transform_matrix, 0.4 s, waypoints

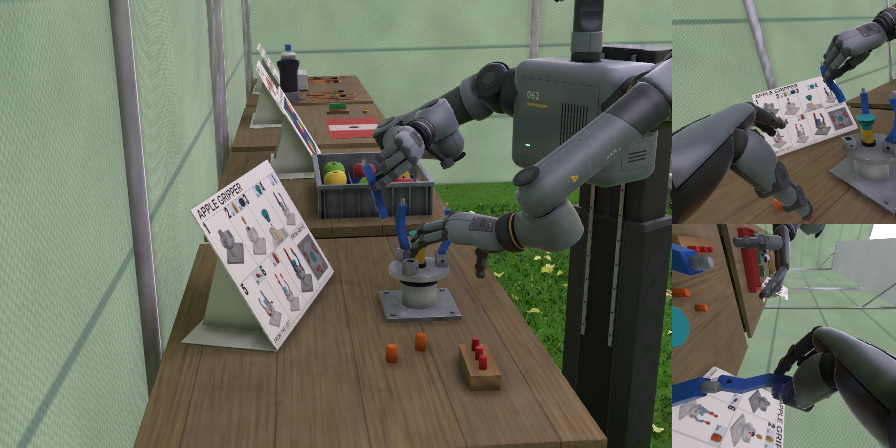R 545 -81 1120, 78 -25 -57, 47 84 26, 1, tips 17 34 123, 24 58 125, 6 45 64, -14 43 57. L 569 169 1041, -7 -61 -79, -61 65 -45, 96, tips 17 13 122, 29 -106 123, 6 -107 125, -18 -107 121. Base. Camera 1457 1176 1510, -52 -80 -29, -84 55 -2
right matrix: -0.418 0.467 0.779 0.545 0.474 0.844 -0.251 -0.081 -0.775 0.264 -0.574 1.120; gripper: 0.001; thumb: 0.017 0.034 0.123; index: 0.024 0.058 0.125; middle: 0.006 0.045 0.064; ring: -0.014 0.043 0.057
left matrix: -0.788 -0.612 -0.065 0.569 -0.454 0.649 -0.610 0.169 0.416 -0.451 -0.789 1.041; gripper: 0.096; thumb: 0.017 0.013 0.122; index: 0.029 -0.106 0.123; middle: 0.006 -0.107 0.125; ring: -0.018 -0.107 0.121
base: 0.000 0.000 0.000

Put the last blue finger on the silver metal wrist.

right matrix: -0.033 0.759 0.650 0.532 0.488 0.580 -0.653 -0.021 -0.872 0.295 -0.389 1.106; gripper: 0.000; thumb: 0.020 0.048 0.119; index: 0.023 0.044 0.119; middle: 0.006 0.044 0.064
left matrix: -0.787 -0.613 -0.064 0.569 -0.454 0.647 -0.612 0.170 0.417 -0.453 -0.788 1.041
